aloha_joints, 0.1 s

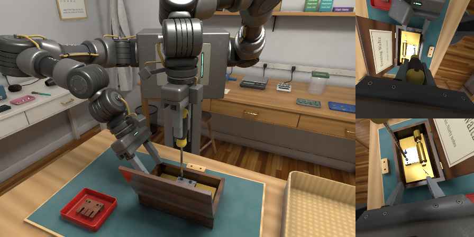R joints 101 36 -106 116 -43 -3 101, 524 -88 82, 22 54 -81, 93 -37 0, 60. L joints 127 -7 -117 74 -70 43 54, 542 -5 218, 0 0 -100, -90 44 0, 32. Torso joints 680. Camera 1002 -7 488, -88 -2 -47, -1 100 -1
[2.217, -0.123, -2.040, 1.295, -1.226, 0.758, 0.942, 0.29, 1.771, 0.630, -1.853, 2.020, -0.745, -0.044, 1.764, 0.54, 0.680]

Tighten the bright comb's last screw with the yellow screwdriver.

[2.207, -0.125, -2.030, 1.285, -1.244, 0.752, 1.458, 0.00, 1.766, 0.627, -1.856, 2.016, -0.745, -0.047, 1.760, 0.54, 0.681]
